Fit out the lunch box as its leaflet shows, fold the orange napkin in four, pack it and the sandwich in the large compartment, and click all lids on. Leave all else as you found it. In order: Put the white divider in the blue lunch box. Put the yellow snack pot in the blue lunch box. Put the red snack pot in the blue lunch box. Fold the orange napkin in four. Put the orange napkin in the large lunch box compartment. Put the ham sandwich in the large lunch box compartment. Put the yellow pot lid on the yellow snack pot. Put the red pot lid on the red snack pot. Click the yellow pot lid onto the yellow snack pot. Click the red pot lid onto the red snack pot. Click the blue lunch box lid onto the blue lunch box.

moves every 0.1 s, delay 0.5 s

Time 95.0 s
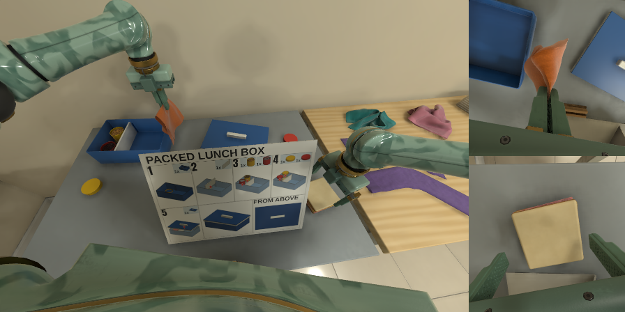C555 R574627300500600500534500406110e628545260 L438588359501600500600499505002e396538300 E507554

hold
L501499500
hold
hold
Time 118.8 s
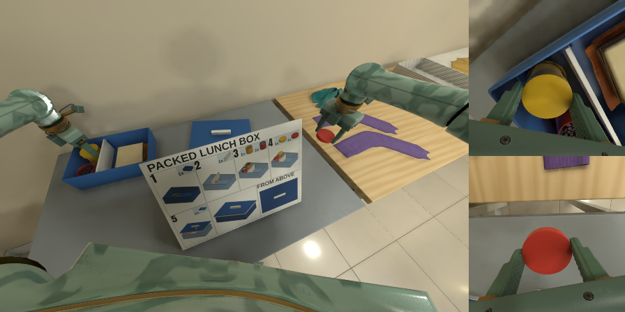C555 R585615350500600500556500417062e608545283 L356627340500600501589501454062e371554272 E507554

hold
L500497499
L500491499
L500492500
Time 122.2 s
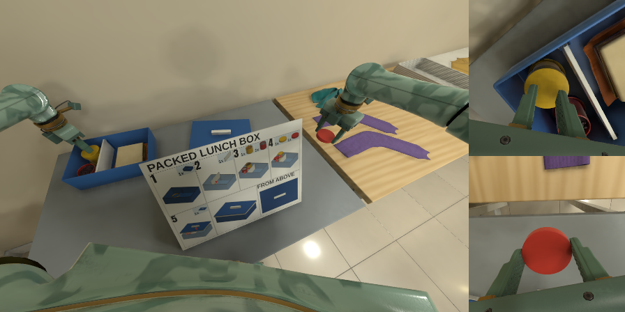C555 R585615350500600500556500417062e609545283 L356624340500600500589500454026e371553271 E507554

L500509499
hold
hold
L499511499
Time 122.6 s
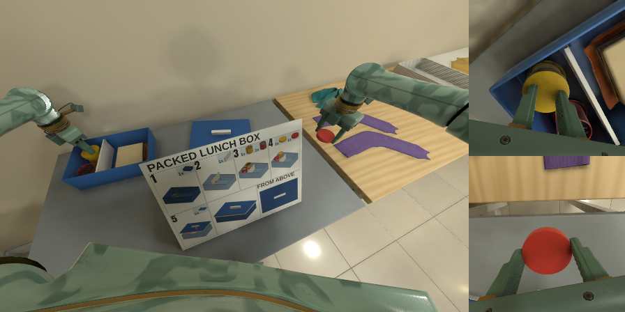C555 R585615350500600500556500417062e609545283 L356626340500600500589500454026e372554271 E507554

L499514499
L499517499
L499520499
hold
hold
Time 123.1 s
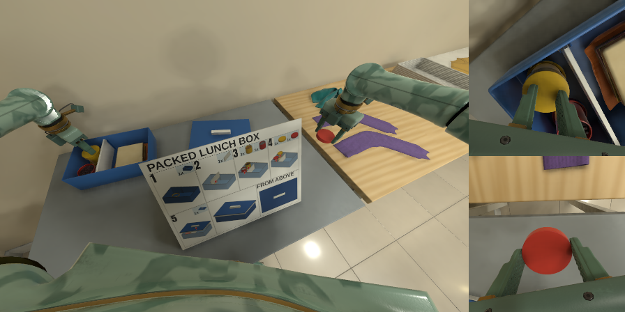C555 R585615350500600500556500417062e608545283 L356626340500600500589500454026e371554272 E507554

L499513499
L499505499
L499500499
L499495499500500500540
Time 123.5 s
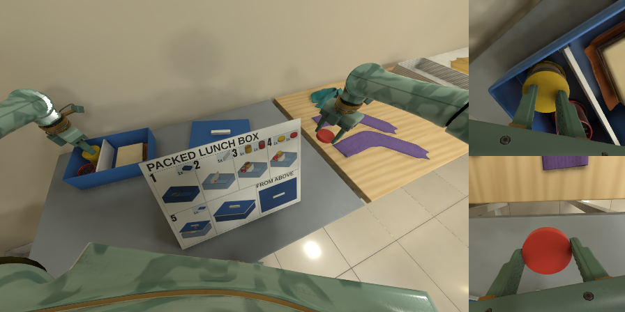C555 R585615351500600500556500417062e608546284 L355627341500600501589501455026e371555273 E507554

L499495499501500500540
L500497499501500500531
L501499500500500500500
hold
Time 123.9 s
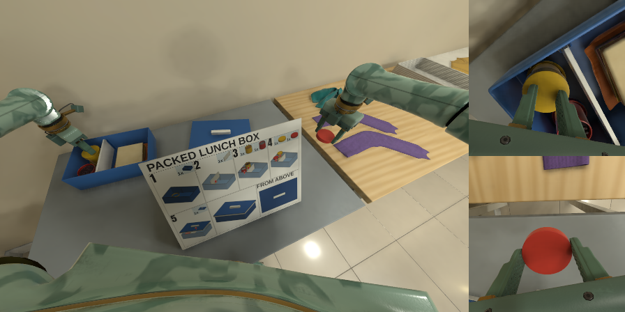C555 R585615350500600500556500417062e608545283 L356626340500600500589500454026e372554272 E507554

hold
hold
L500508499
L500515499500500500479
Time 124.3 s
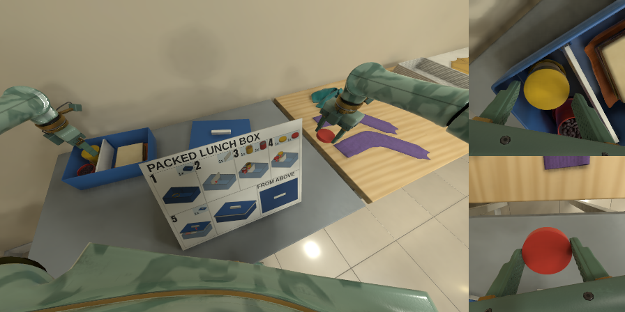C555 R585615350500600500556500417062e609545283 L356625340500600500589500454071e371553271 E507554

L500511500
hold
hold
hold
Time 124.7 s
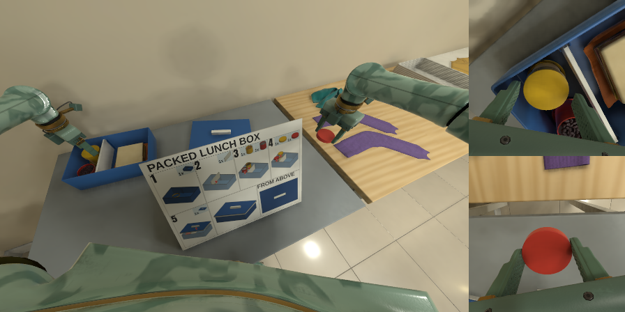C555 R585615350500600500556500417062e609545283 L356625340500600500589500454071e371553271 E507554

hold
L500497499
L500492499
L499492500
hold
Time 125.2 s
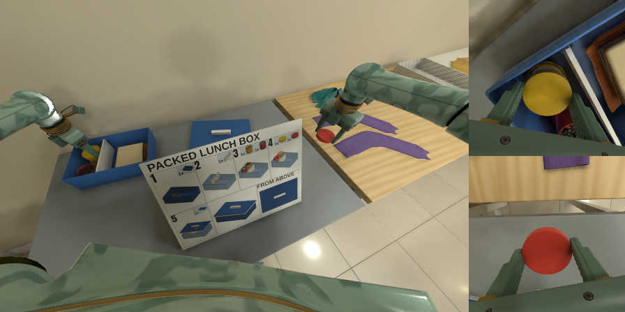C555 R585615350500600500556500417062e608545283 L356628340500600500589500454062e372555272 E507554

hold
L500499500
hold
L501500499
L500504499
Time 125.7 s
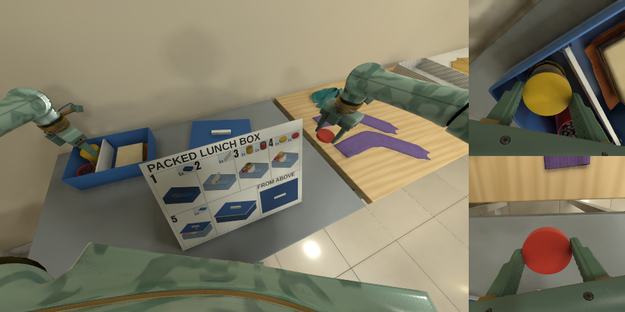C555 R585615350500600500556500417062e609545283 L356626340500600500589500454062e372554271 E507554

L500507499500500500510
L500505500500500500508
hold
hold
hold
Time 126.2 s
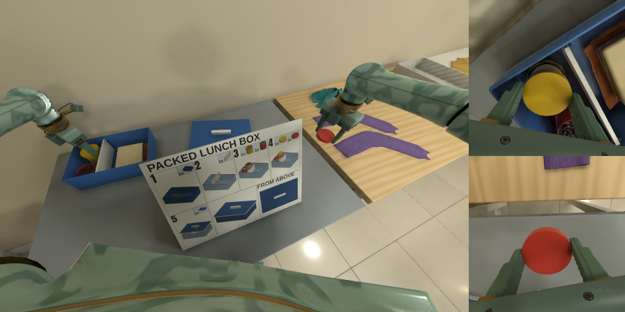C555 R585615350500600500556500417062e609545283 L356626340500600500589500454062e372554271 E507554

hold
L500487499
L500474499
L500471499
L501476499
L500486500
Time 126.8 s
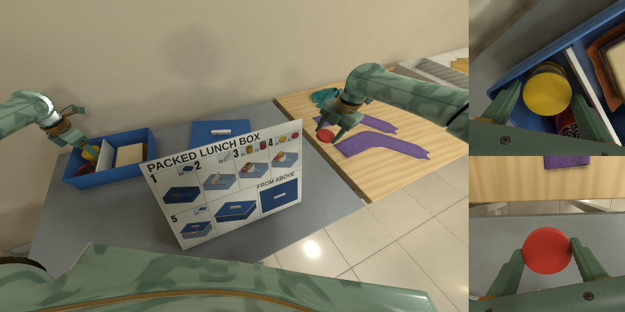C555 R585615350500600500556500417062e609545283 L356628340500600500589500454070e372555271 E507554

hold
hold
hold
hold
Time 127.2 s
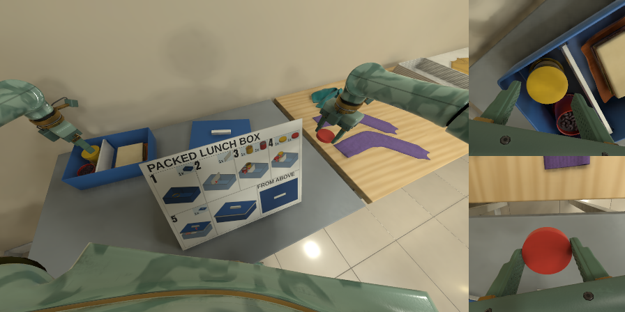C555 R585615350500600500556500417062e609545283 L356619340500600500589500454070e370552270 E507554

B500500504
B500501511
B500503519
B500504526
B501505534
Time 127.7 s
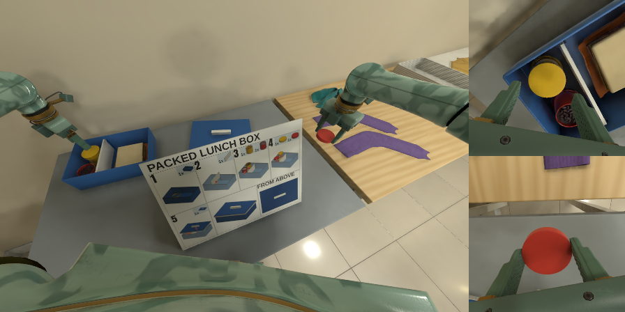C555 R585615350500600500556500417062e609545283 L356616340500600500589500454070e370551269 E507554

B501506541
B501506547
B500507552
B500508559
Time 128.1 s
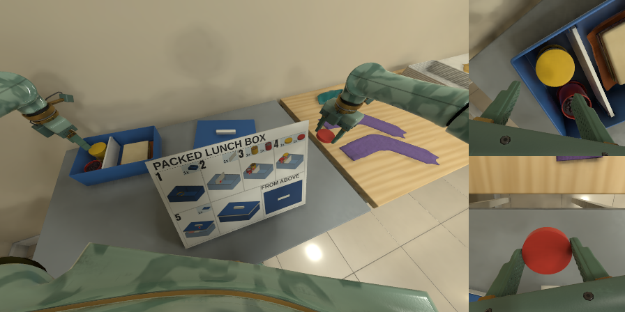C555 R585615350500600500556500417062e609545282 L356616340500600500589500454070e371551271 E507554

B500509564
B501510569
B501510571
B501510575
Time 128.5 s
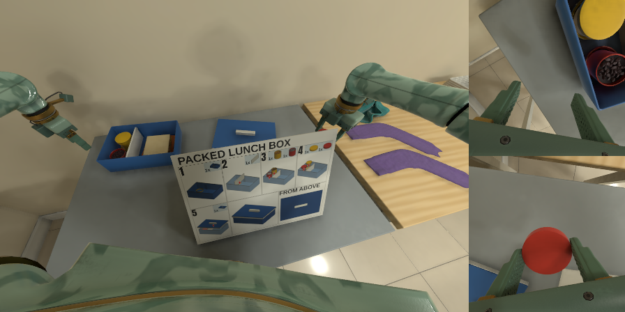C555 R585615350500600500556500417062e610545280 L356616340500600500589500454070e372551272 E507554

B500511577
B500511580
B500511580
B501512583
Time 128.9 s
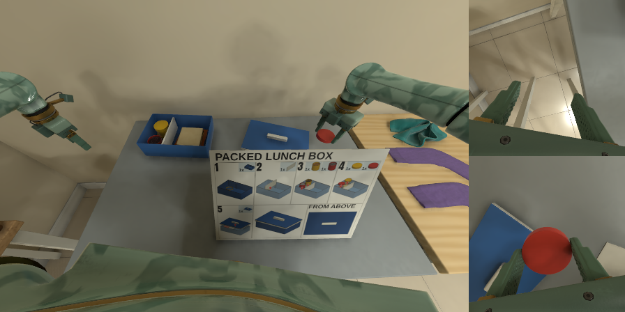C555 R585615350500600500556500417062e611545279 L356616340500600500589500454070e372551273 E507554

B501511580
B500511579
B500511579
B501511576
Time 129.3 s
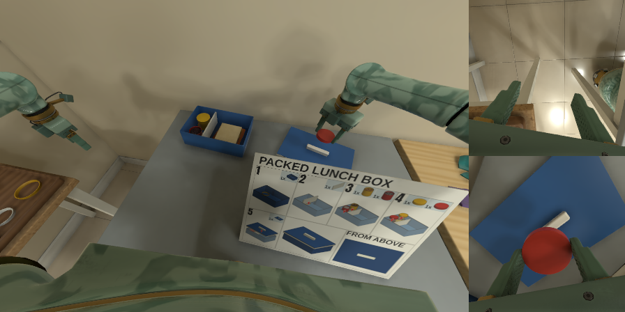C555 R585615350500600500556500417062e612545279 L357616340500600500589500454070e373551273 E507554

B501510572
B500509569
B500509564
B501508558
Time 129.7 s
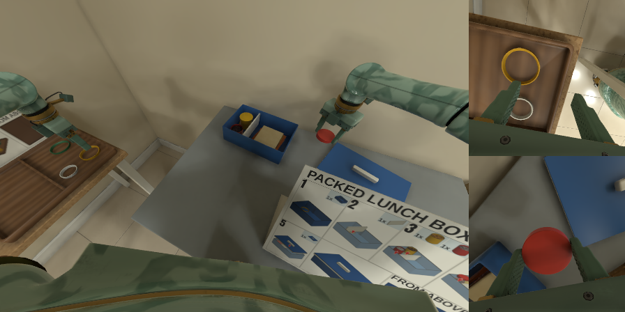C555 R585615350500600500556500417062e611545279 L356616340500600500589500454070e372551273 E507554

B501507552
B500507547
B500506541
B500504533
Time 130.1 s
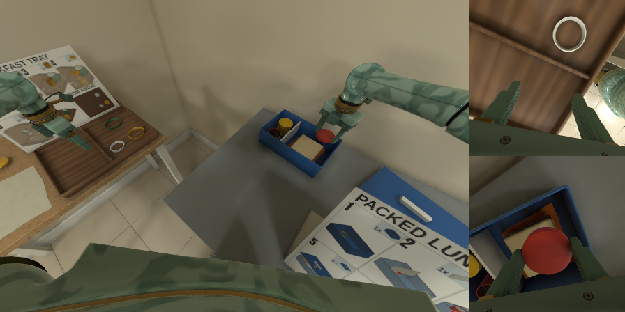C555 R585615350500600500556500417062e609545283 L356616340500600500589500454070e370551269 E507554

B501503525
B501503518
B500502511
hold
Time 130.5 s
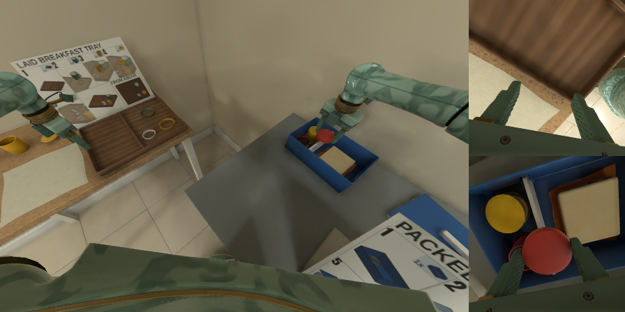C555 R585615350500600500556500417062e609545283 L356616340500600500589500454070e370551269 E507554

hold
hold
hold
hold
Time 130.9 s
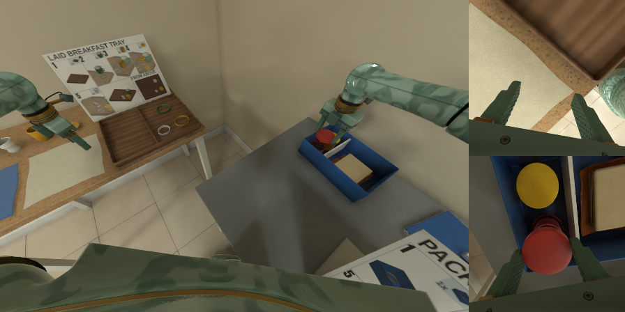C555 R585615350500600500556500417062e609545282 L356616340500600500589500454070e370551270 E507554

hold
hold
R500500500500505500500
R499500500500511500500
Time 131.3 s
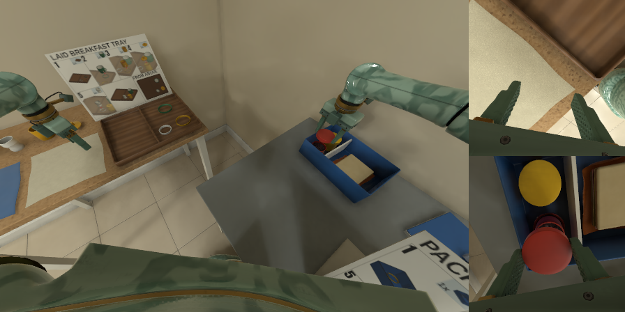C555 R585615350500600500556500417062e609545283 L356616340500600500589500454070e370551269 E507554

R499500499501515500500
R499501499501517500500
R499501499500517500500
R499501499500517500500
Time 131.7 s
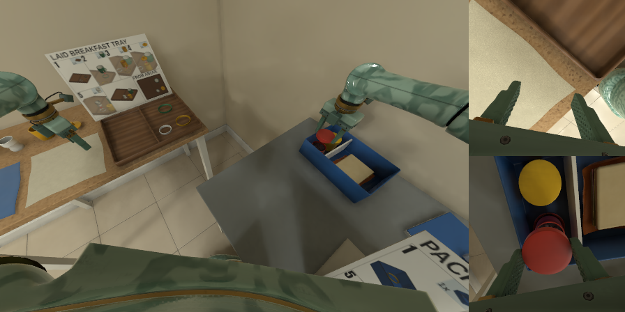C555 R585615350500600500554500416062e609545283 L356616340500600500589500454070e370551269 E507554

R499501500500517500500
R499501500500517501500
R498501499500517501500
R499501499500517500500
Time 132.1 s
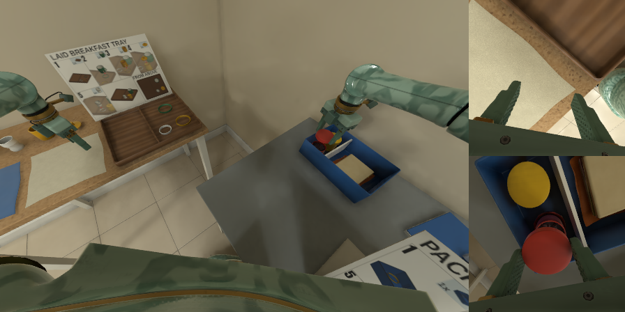C555 R585616350500600500531500405062e608545283 L356616340500600500589500454070e370551269 E507554

R499501500500517500500
R499501500500516500500
R499500499500513500500
R499500499500510500500e499495501
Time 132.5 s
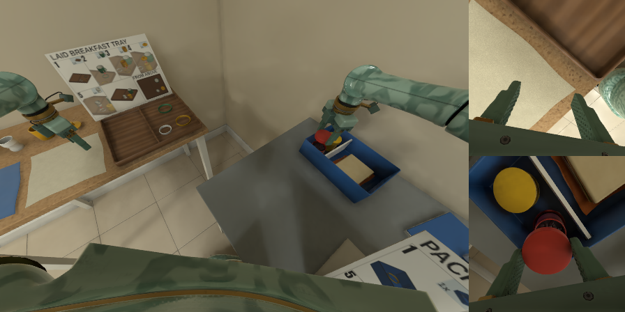C555 R584616350500600500508500400062e608545283 L356616340500600500589500454070e370551269 E507554

hold
R500499500500501500500
hold
hold
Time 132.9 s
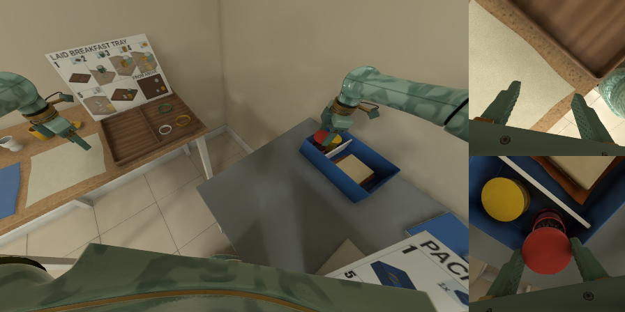C555 R584617350500600500483500401062e608544284 L356616340500600500589500454070e370551269 E507554

R503508496501500500500
R505516494
R504519496
R502518499
R500515500
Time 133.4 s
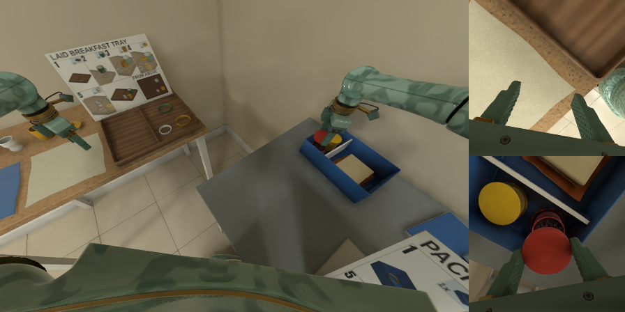C555 R584617350500600500476500403062e607543284 L356616340500600500589500454070e370551269 E507554

R500511500
R500510499
R500509499
R500509500
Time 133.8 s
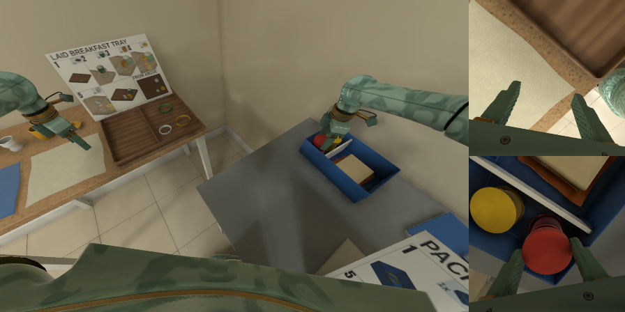C555 R585624349500600500476500403062e608547283 L356616340500600500589500454070e370551269 E507554

R500510500
R500511500
hold
R500510499
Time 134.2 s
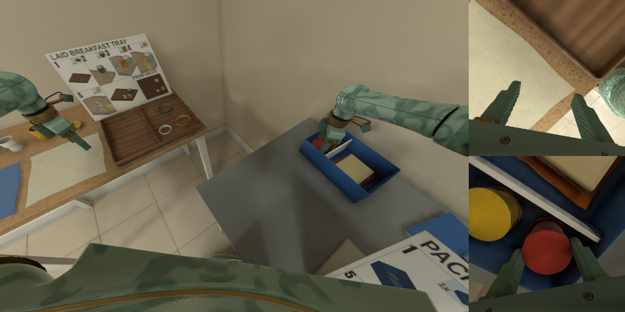C555 R585629349500600500476500403062e607549283 L356616340500600500589500454070e370551269 E507554

hold
R500508499
R500500499
R500492499
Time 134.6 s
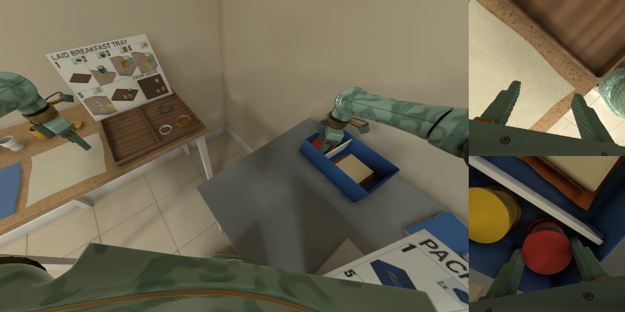C555 R585630349500600500476501403062e607551284 L357616340500600500589500454070e370551270 E507554

R500491500
R499494499
hold
hold
hold
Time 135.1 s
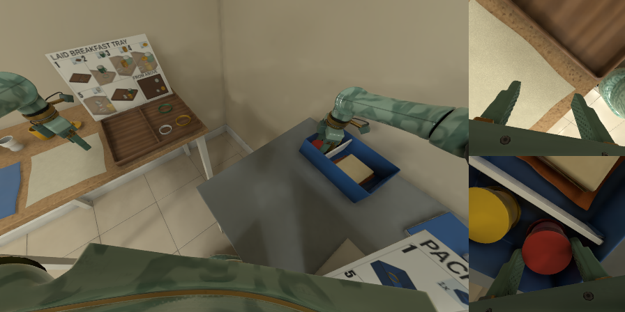C555 R585630349500600500476500403062e607550283 L356616340500600500589500454070e370551269 E507554

hold
R500504500
R500508500500500500510
R500506499500500500508
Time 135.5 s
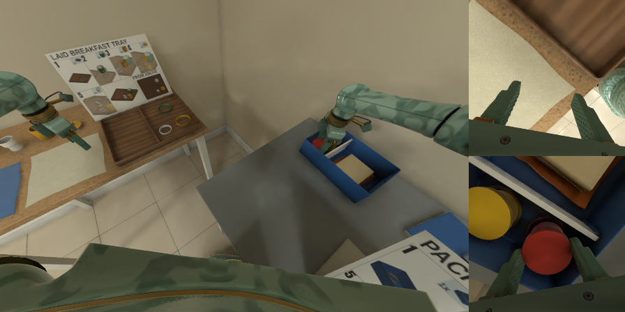C555 R585628348500600500476500403062e608549283 L356616340500600500589500454070e370551269 E507554

hold
hold
hold
hold
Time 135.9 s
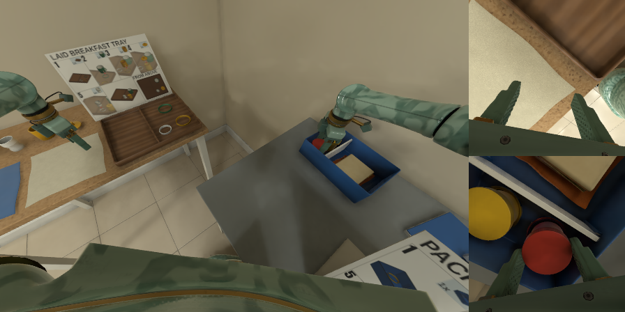C555 R585628349500600500476500403062e607549283 L356616340500600500589500454070e370551269 E507554

hold
hold
E493499
E471497
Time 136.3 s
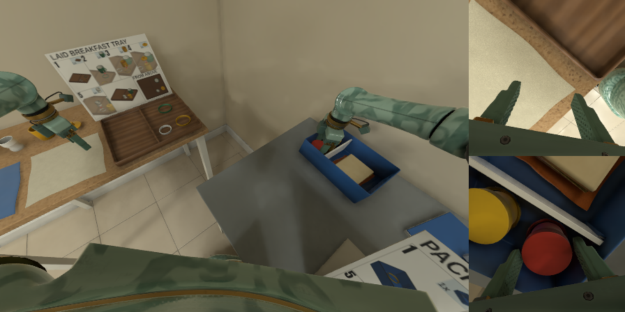C555 R585630348500600500476500403070e607550283 L356616340500600500589500454070e370551269 E507554

E439494
E406490
E381487
E367486
E368487
E383488
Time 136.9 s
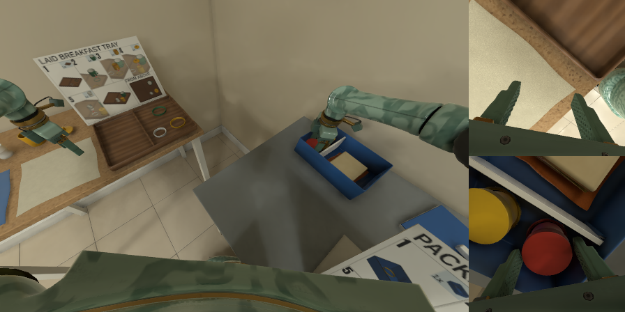C555 R577630354500600500483500401070e603550290 L349616330500600500592500461070e368551260 E503554

E411491
E447494
hold
hold
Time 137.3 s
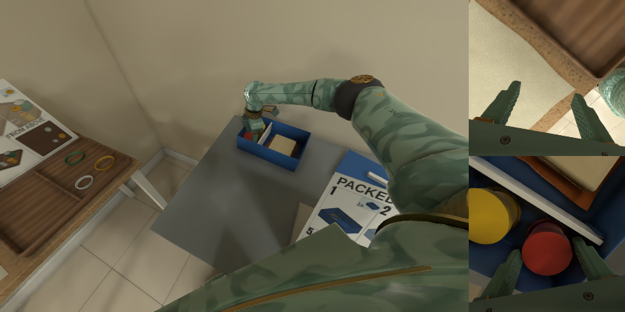C552 R506631375500600500533500406070e560552332 L319617243500600500599500511070e370552191 E474551

hold
hold
hold
hold
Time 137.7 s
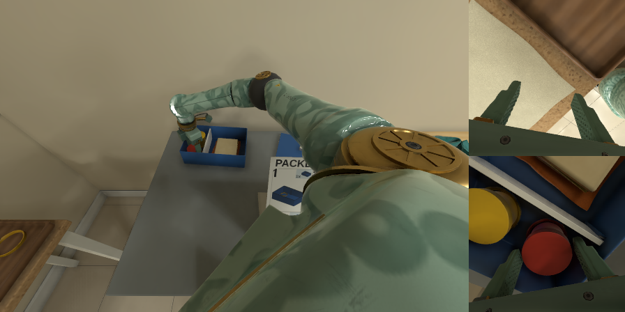C549 R453632367500600500565500424070e519552347 L327618176500600500589500546070e392553146 E452549

R500484500
R502468500e507480504
R513462500500503500500
R525465501499506500500
R538477503499508500500
R547491503500510500494
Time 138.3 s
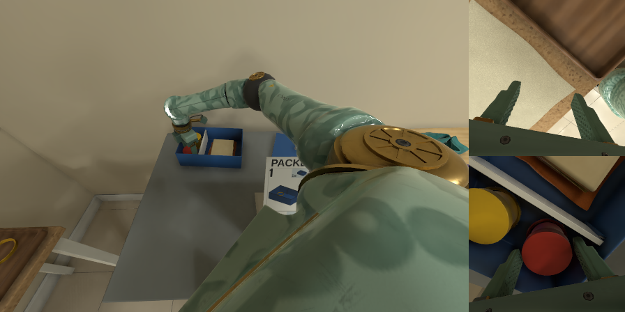C549 R450632366500600500567500425070e517552347 L328618173500600500588500548070e394553144 E451549

R552498503500511500500
R552501503499511500488
R553503504499512499500
R554503504499512499494
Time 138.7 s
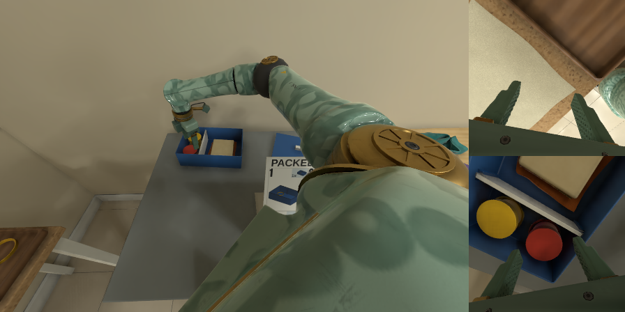C549 R456617367499600500563501423070e525543350 L328618173500600500588500548070e394553144 E451549

R552502503500511500500
R552502503500511500493
R552503503499511499500
R552503503499511499500
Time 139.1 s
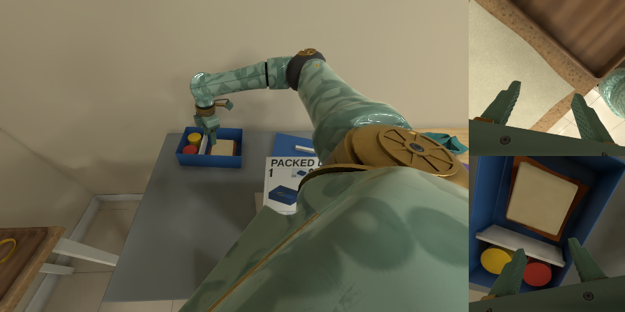C549 R477615368499600501550501414058e546541352 L328618173500600500588500548070e394553144 E451549

R551502504500512500500
R551502504500512500500
R551502503500511499500
R551502503500511499500
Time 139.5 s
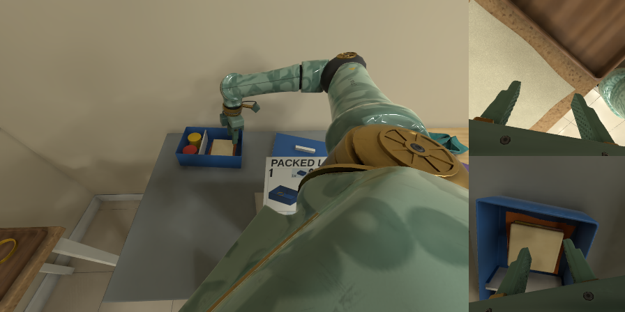C549 R500616370499600501534501406045e567542347 L328618173500600500588500548070e394553144 E451549

R552503503499511500500e528504474
R551503503499511500500e526507474 Le500502500
R551502504500511500500
R550502504500511500500
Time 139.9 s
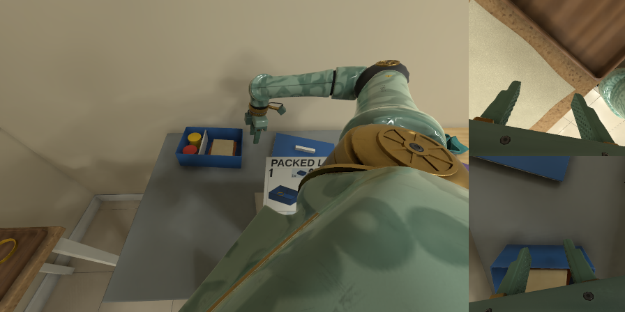C549 R526617372499600501515501401045e589544335 L328618173500600500588500548070e394553144 E451549

R552505503500511499500
R550507503500511499500e514504480
R548511504500511500500e510506484
R543515503500511500500e507506489
